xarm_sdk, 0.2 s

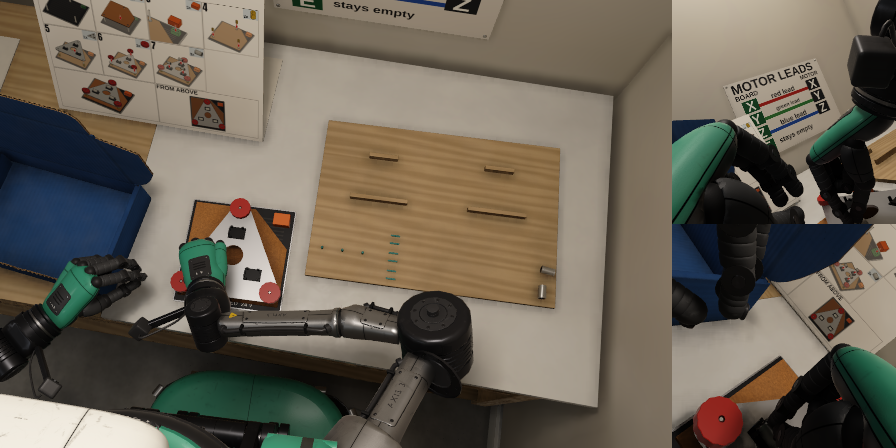R 364 32 61, 17 7 -98, 91 37 18, 0, tips 11 46 122, 18 53 126, 7 44 68, -10 41 60, -21 40 55. L 313 120 135, 47 -61 -64, -61 29 -73, 6, tips 15 -36 124, 24 -57 126, 6 -57 125, -10 -40 66, -21 -39 60. Base. Camera 124 -239 1146, 30 4 -95, 12 -99 0
right.set_servo_cartesian([363.8, 31.9, 60.7, 169.6, 0.0, 112.1])
right.set_gripper_position(0)
right.move_thumb(10.9, 45.7, 122.2)
right.move_index(18.1, 53.0, 125.6)
right.move_middle(6.6, 43.6, 68.1)
right.move_ring(-9.8, 41.1, 60.3)
right.move_little(-21.2, 40.2, 55.0)
left.set_servo_cartesian([313.3, 119.6, 135.1, -131.2, -13.5, -130.5])
left.set_gripper_position(50)
left.move_thumb(15.3, -36.2, 124.2)
left.move_index(23.7, -56.8, 125.7)
left.move_middle(6.3, -57.0, 125.4)
left.move_ring(-9.9, -40.1, 66.3)
left.move_little(-20.9, -39.3, 60.0)
base.move(0.0, 0.0, 0.0)

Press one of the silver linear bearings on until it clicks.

right.set_servo_cartesian([367.8, 30.3, 58.4, 170.1, 0.1, 111.7])
right.move_thumb(15.4, 44.7, 122.7)
right.move_index(17.6, 50.0, 124.1)
right.move_middle(6.6, 43.7, 70.6)
right.move_ring(-9.8, 40.9, 62.2)
right.move_little(-21.0, 40.1, 56.5)
left.set_servo_cartesian([315.9, 120.2, 134.4, -131.3, -13.6, -130.5])
left.set_gripper_position(52)
left.move_thumb(15.3, -36.1, 124.2)
left.move_middle(6.3, -57.2, 125.5)
left.move_ring(-9.4, -40.1, 65.9)
left.move_little(-20.6, -39.3, 60.0)
base.move(0.0, -0.1, 0.0)
